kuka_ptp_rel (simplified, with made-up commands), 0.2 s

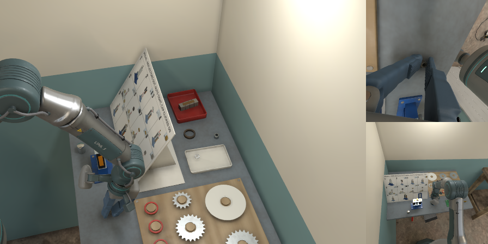R joints -19 49 99 -2 52 -93, 489 147 14, -32 -13 -94, -86 -36 35, 13. Torso joints 244. Base. Camera 767 -478 1145, -6 68 -73, 99 13 4

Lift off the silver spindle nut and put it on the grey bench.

PTP_REL {A1 0.02, A2 0.20, A3 -0.08, A4 0.02, A5 -0.21, A6 -0.01}
GRIP(27.8)
